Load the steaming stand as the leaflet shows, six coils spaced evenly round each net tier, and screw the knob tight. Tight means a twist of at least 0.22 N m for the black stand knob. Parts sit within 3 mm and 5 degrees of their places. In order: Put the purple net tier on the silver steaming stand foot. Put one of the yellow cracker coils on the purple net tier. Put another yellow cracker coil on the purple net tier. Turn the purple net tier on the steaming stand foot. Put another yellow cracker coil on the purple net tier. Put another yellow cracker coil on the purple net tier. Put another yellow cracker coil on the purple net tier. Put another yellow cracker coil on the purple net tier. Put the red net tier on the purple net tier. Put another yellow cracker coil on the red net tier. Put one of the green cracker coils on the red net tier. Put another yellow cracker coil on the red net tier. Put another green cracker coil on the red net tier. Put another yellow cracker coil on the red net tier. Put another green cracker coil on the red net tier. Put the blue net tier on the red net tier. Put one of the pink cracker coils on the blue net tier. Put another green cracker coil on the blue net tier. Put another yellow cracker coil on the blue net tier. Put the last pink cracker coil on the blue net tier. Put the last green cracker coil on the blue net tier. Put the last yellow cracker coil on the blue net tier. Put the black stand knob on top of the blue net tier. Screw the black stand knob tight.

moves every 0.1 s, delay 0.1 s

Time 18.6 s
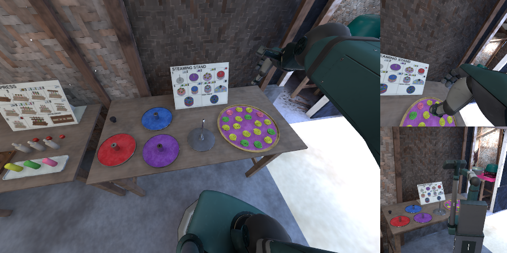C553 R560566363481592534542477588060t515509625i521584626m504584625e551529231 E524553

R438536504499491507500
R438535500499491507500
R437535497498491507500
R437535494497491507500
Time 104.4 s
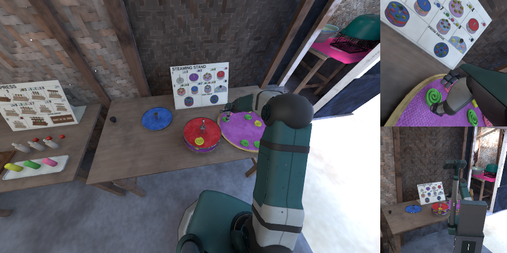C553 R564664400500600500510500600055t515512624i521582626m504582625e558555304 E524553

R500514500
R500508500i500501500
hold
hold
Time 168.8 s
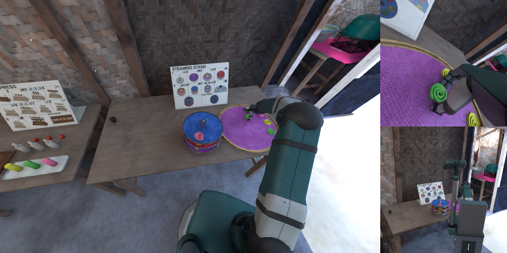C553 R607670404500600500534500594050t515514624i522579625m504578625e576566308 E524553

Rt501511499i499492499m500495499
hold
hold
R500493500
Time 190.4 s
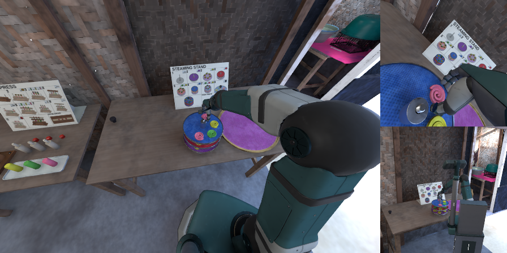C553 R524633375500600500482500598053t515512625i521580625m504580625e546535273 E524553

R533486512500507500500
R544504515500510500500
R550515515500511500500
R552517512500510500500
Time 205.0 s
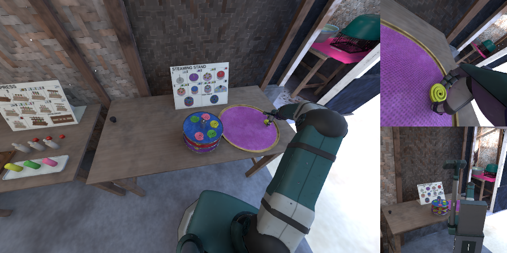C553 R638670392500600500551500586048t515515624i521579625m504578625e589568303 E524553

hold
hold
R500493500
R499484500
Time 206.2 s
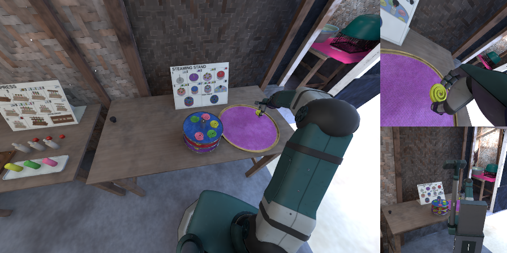C553 R613649395500600501539499592048t515515624i521579625m504578625e576554297 E524553

R445485501499491501500
R445485499500491500500
R445485497500491500500
R444484495500491501500
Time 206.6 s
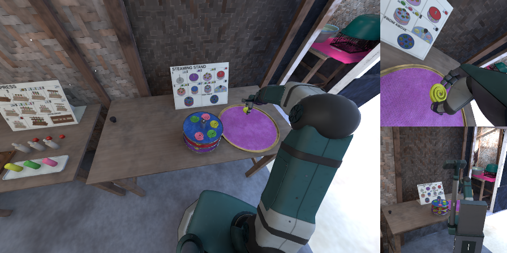C553 R590642395501600500526500597048t515515624i521579625m504578625e567547293 E524553

R445484493500491501500
R446485491500491500500
R446484489499490500500
R446484487499490500500
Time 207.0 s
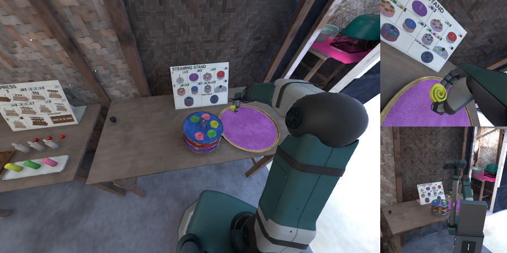C553 R567636392500600501512499599048t515515624i521579625m504578625e559542287 E524553

R446484484500491501500
R447483482500491501500
R449483480499490500500
R450483478499490500500
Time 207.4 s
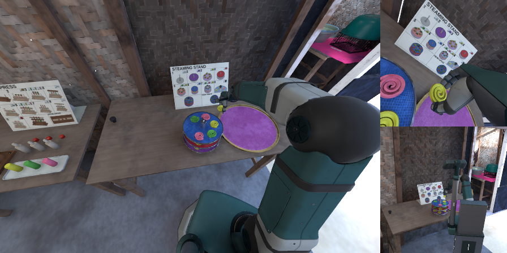C553 R545628385500600501498499600048t515515624i521579625m504578625e552537278 E524553

R450483476500490501500
R451483474500490501500
R452482472499490500500
R453482470499489500500
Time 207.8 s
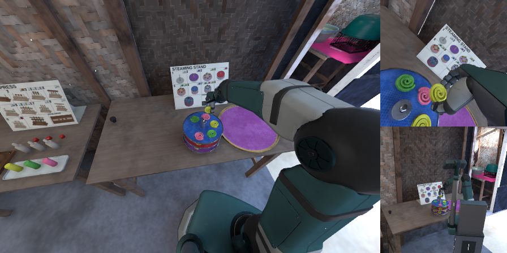C553 R525621374500600500482500598048t515515624i521579625m504578625e548533268 E524553

R455485467500489500500
R457491466500490501500
R463509469499491501500
R471529475499493500500
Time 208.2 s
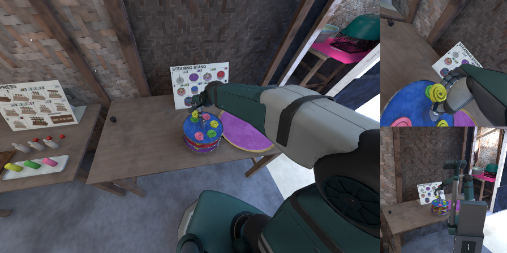C553 R507616361500600501467499594048t515515624i521579625m504578625e547530258 E524553

R482540485499496500500
R492540493
R497532498
R498521499
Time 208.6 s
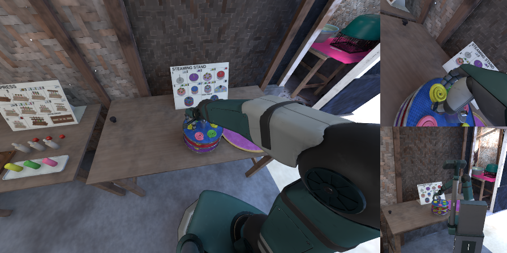C553 R502632355500600499462501593048t515515624i521579625m504578625e544531261 E524553

R499511499501500500500
R500504500
R500501500500500500500
hold
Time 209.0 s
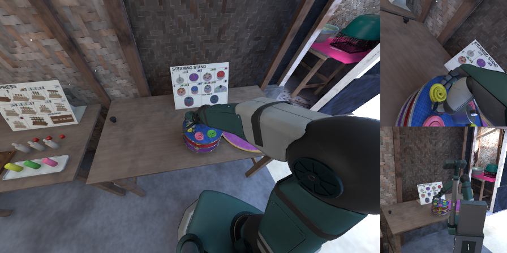C553 R501637355500600500462500592048t515515624i521579625m504578625e543532264 E524553

R500500499
R501500498
R501500498
R500499499
hold
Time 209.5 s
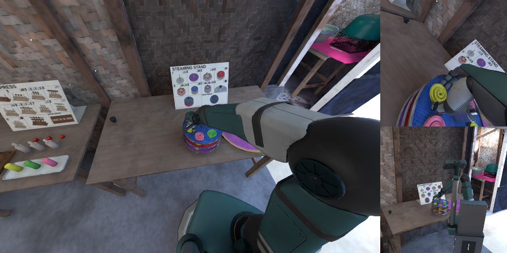C553 R501637355500600500462500592048t515515624i521579625m504578625e543532264 E524553

hold
hold
Rt500506500i500496500m500498500
Rt499500500i500499500m500499500
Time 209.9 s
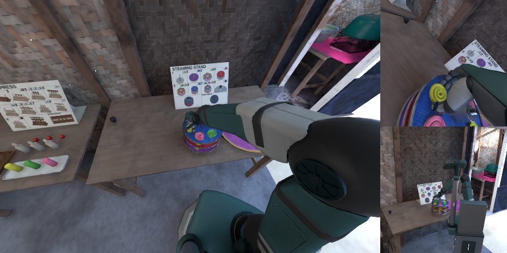C553 R501637354500600500462500592048t515515624i521579625m504578625e543532264 E524553

Rt500498500i500502500m500502500
Ri500502500m500502500
R501496500
R501490500
R503483498
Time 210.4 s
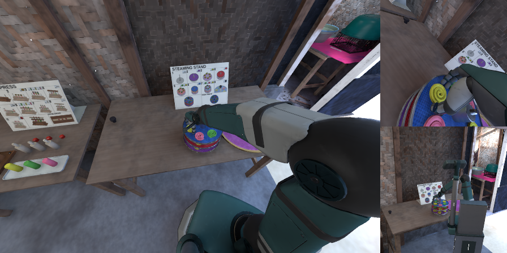C553 R501636354500600500462500592052t514513624i521581625m504580625e543532263 E524553

R506476497500501500500m500501500
R510472495500502500500
R514473494500503500500t501500500
R515479493
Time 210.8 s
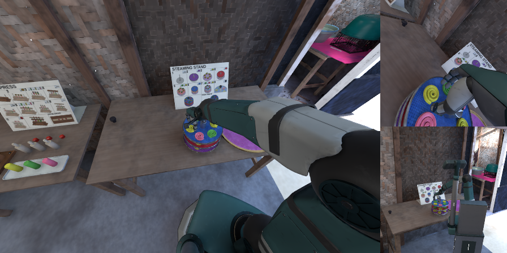C553 R504627353500600500463500593053t514513624i521581625m503580625e546530257 E524553

R512485494500502500500
R507491497m501500500
hold
hold
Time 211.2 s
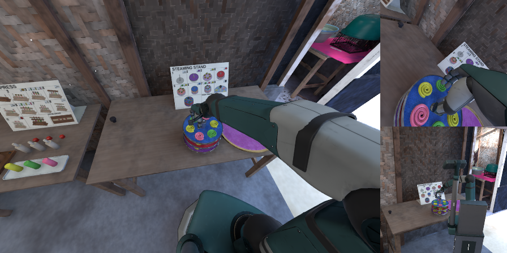C553 R508620351500600500466500594053t515513624i521581625m504581625e549529250 E524553

R501500500
hold
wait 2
B500500496
B500500490
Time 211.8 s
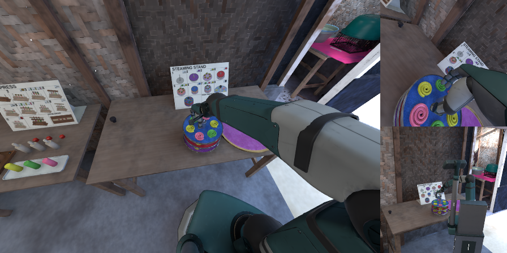C553 R509620351500600500466500594053t515513624i521581625m504581625e549529250 E524553

B500500483
B500500476
B500500468
R501500500 B500500462
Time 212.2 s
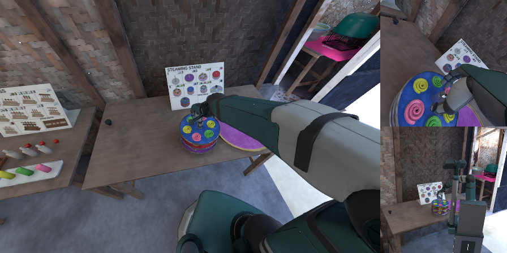C553 R509620351500600500466500594053t515513624i521581625m504581625e549529250 E524553

B500500456
B500500450
B500500444
B500500440
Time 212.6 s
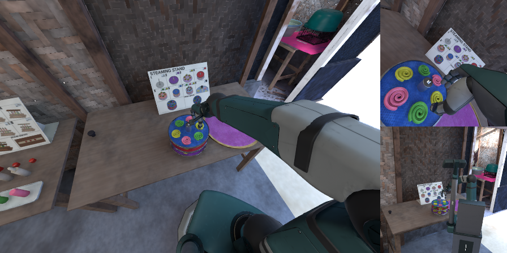C553 R509620351500600500466500594053t515513624i521581625m504581625e549529250 E524553

R501500500 B500500435
B500500430
B500500426
B500500423
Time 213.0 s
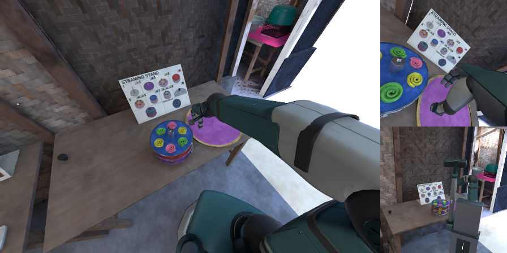C553 R509620351500600500466500594053t515513624i521581625m504581625e549529250 E524553

R501500500500500500500 B500500421
B500500419
B500500417
B500500415
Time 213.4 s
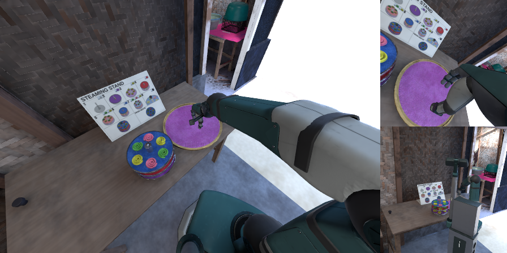C553 R509620351500600500466500594053t515513624i521581625m504581625e549529250 E524553

B500500414
B501500415
B501500416
B500500418
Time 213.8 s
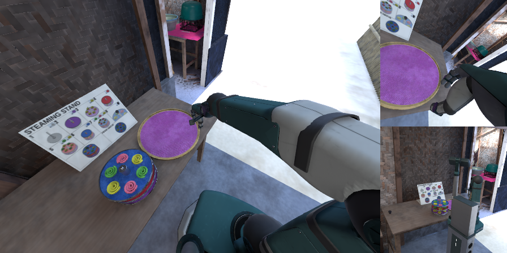C553 R509620351500600500466500594053t515513624i521581625m504581625e549529250 E524553

B500500420
R500499500 B500500423
B500500425
B500500430
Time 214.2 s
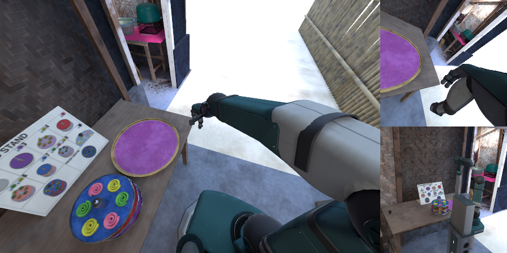C553 R509620351500600500466500594053t515513624i521581625m504581625e549529250 E524553

B500500434
B500500439
B500500444
R500500500 B500500449
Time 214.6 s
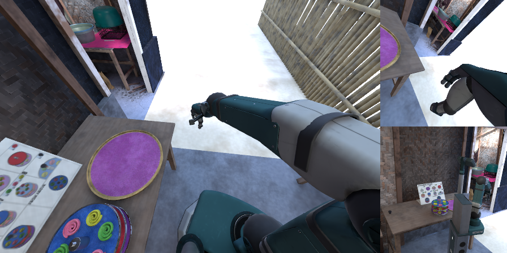C553 R509620351500600500466500594053t515513624i521581625m504581625e549529250 E524553

B500500455
B500500462
B500500469
R500500499 B500500475
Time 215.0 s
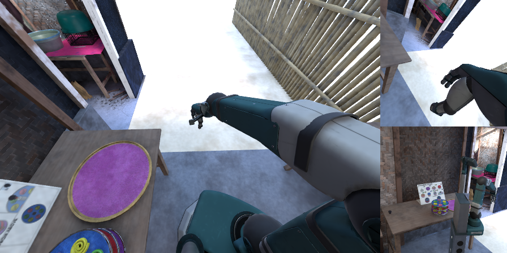C553 R509620351500600500466500594053t515513624i521581625m504581625e549529250 E524553

B500500482
R499500500 B500500489
hold
B496500505
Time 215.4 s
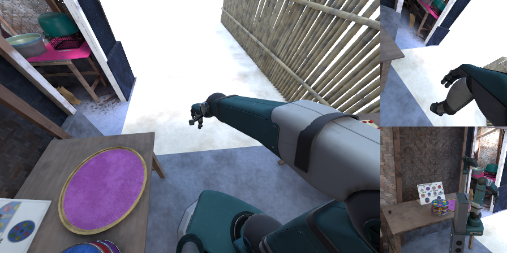C553 R509620351500600500466500594053t515513624i521581625m504581625e549529250 E524553

B489500515
B481500525
R499499498 B473499535
B467499544
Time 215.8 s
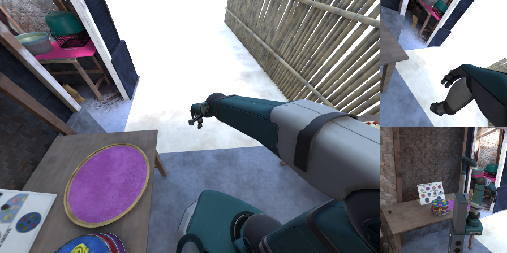C553 R509620351500600500466500594053t515513624i521581625m504581625e549529250 E524553

B461498550
B455498558
R499499499 B449497564
B445497569
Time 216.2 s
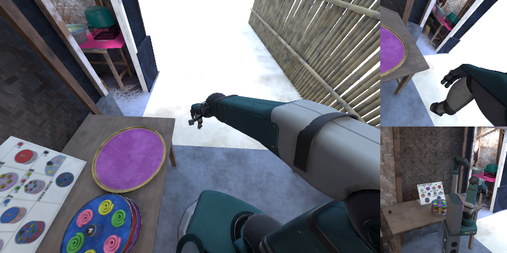C553 R508620350500600500466500594053t515513624i521581625m504581625e549529250 E524553

R500500499500500500500 B442496574
B439496578
B437495579
B435495581
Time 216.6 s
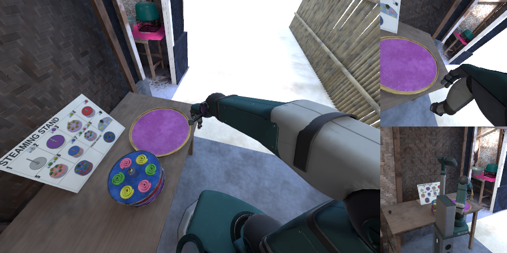C553 R508620351500600500466500594053t515513624i521581625m504581625e549529250 E524553

B435495581
B436495580
B439495578
B442496573
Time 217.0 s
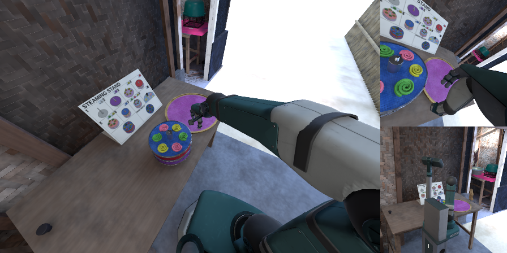C553 R508620351500600500466500594053t515513624i521581625m504581625e549529250 E524553

B444496568
B448496564
B454497557
R501500501 B460497549
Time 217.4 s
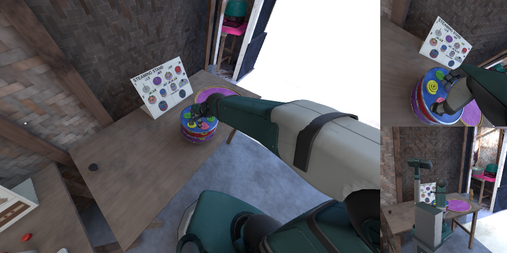C553 R509620351500600500466500594053t515513624i521581625m504581625e549529250 E524553

B466498543
R500500500 B472498533
B479499524
R501500501 B487499515
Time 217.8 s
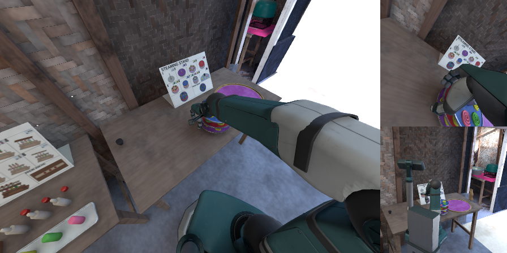C553 R509619351500600500466500594053t515513624i521581625m504581625e549529250 E524553

R501500501
hold
hold
hold
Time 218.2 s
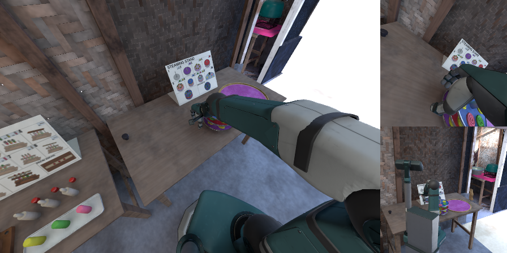C553 R509620351500600500466500594053t515513624i521581625m504581625e549529250 E524553

hold
hold
hold
hold
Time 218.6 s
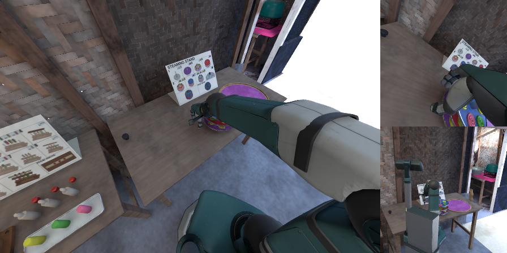C553 R509620351500600500466500594053t515513624i521581625m504581625e549529250 E524553

R491503504500498500500
R481507510500497500500
R470511515500495500500
R462513517500493500500
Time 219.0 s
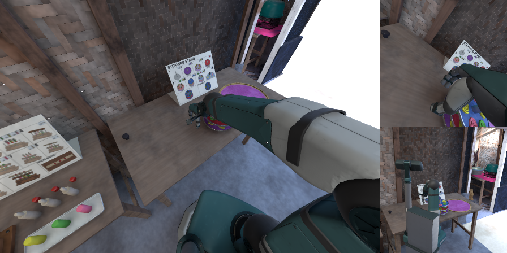C553 R505621353500600500464500593053t515513624i521581625m504581625e547529254 E524553

R456514517500493500500
R452515516500493501500
R450516515501492501500
R449516513501492501500
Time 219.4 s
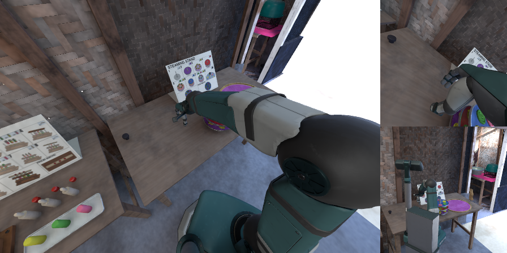C553 R487627360500600499455501589053t515513624i521581625m504581625e539533267 E524553

R448515510500493501500
R447514508500493501500
R447515506501492501500
R447515504501492501500
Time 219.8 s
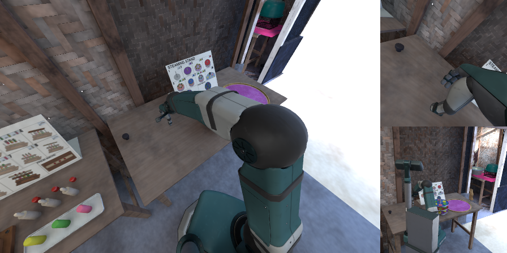C553 R466634366500600499445501584053t515513624i521581625m504581625e528541278 E524553

R446514501500493501500
R446514500500493501500
R446514498501493501500
R446513496501493501500
